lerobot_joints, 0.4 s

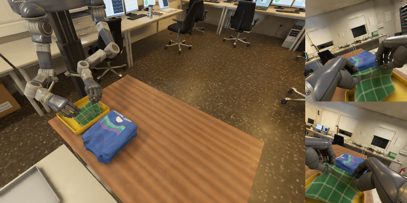R joints 63 24 -33 83 68 -60 -37, 557 -354 920, 42 39 -82, 89 1 46, 0, tips 16 41 122, 21 57 125, 4 56 125, -13 52 121, -27 54 109. L joints -26 50 -59 57 -23 -55 98, 555 -257 919, 42 -39 -82, -89 -1 -45, 0, tips 17 -40 123, 21 -55 125, 4 -54 125, -13 -50 122, -28 -51 109. Torso joints 607. Base. Camera 1228 -529 1514, -46 57 -68, 77 64 1
{"right_j1.pos": 63.2, "right_j2.pos": 23.9, "right_j3.pos": -32.7, "right_j4.pos": 83.2, "right_j5.pos": 67.5, "right_j6.pos": -60.4, "right_j7.pos": -37.1, "right_grip.pos": 0, "right_thumb_x.pos": 16.3, "right_thumb_y.pos": 41.4, "right_thumb_z.pos": 122.3, "right_index_x.pos": 21.4, "right_index_y.pos": 56.7, "right_index_z.pos": 124.7, "right_middle_x.pos": 4.1, "right_middle_y.pos": 55.9, "right_middle_z.pos": 124.6, "right_ring_x.pos": -12.6, "right_ring_y.pos": 51.6, "right_ring_z.pos": 121.3, "right_little_x.pos": -27.5, "right_little_y.pos": 54.2, "right_little_z.pos": 109.3, "left_j1.pos": -26.3, "left_j2.pos": 49.8, "left_j3.pos": -58.9, "left_j4.pos": 56.8, "left_j5.pos": -22.7, "left_j6.pos": -55.4, "left_j7.pos": 97.8, "left_grip.pos": 0, "left_thumb_x.pos": 16.6, "left_thumb_y.pos": -39.6, "left_thumb_z.pos": 123.4, "left_index_x.pos": 21.4, "left_index_y.pos": -54.9, "left_index_z.pos": 125.3, "left_middle_x.pos": 3.8, "left_middle_y.pos": -54.0, "left_middle_z.pos": 125.0, "left_ring_x.pos": -13.0, "left_ring_y.pos": -49.6, "left_ring_z.pos": 121.8, "left_little_x.pos": -27.7, "left_little_y.pos": -51.3, "left_little_z.pos": 109.2, "t1.pos": 607.0, "forward.pos": 0.0, "left.pos": 0.0, "turn_left.pos": 0.0}

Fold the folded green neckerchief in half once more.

{"right_j1.pos": 64.0, "right_j2.pos": 23.0, "right_j3.pos": -32.7, "right_j4.pos": 83.9, "right_j5.pos": 66.5, "right_j6.pos": -61.7, "right_j7.pos": -36.9, "right_grip.pos": 0, "right_thumb_x.pos": 16.3, "right_thumb_y.pos": 51.6, "right_thumb_z.pos": 118.1, "right_index_x.pos": 20.7, "right_index_y.pos": 48.9, "right_index_z.pos": 121.8, "right_middle_x.pos": 3.8, "right_middle_y.pos": 53.9, "right_middle_z.pos": 123.3, "right_ring_x.pos": -12.6, "right_ring_y.pos": 51.5, "right_ring_z.pos": 121.3, "right_little_x.pos": -27.1, "right_little_y.pos": 54.9, "right_little_z.pos": 109.3, "left_j1.pos": -26.3, "left_j2.pos": 49.0, "left_j3.pos": -58.8, "left_j4.pos": 57.5, "left_j5.pos": -22.5, "left_j6.pos": -56.0, "left_j7.pos": 97.7, "left_grip.pos": 0, "left_thumb_x.pos": 17.3, "left_thumb_y.pos": -54.1, "left_thumb_z.pos": 117.6, "left_index_x.pos": 20.5, "left_index_y.pos": -45.1, "left_index_z.pos": 121.4, "left_middle_x.pos": 4.3, "left_middle_y.pos": -50.7, "left_middle_z.pos": 122.9, "left_ring_x.pos": -12.9, "left_ring_y.pos": -49.9, "left_ring_z.pos": 121.6, "left_little_x.pos": -27.6, "left_little_y.pos": -51.3, "left_little_z.pos": 109.2, "t1.pos": 607.0, "forward.pos": 0.0, "left.pos": 0.1, "turn_left.pos": 0.0}
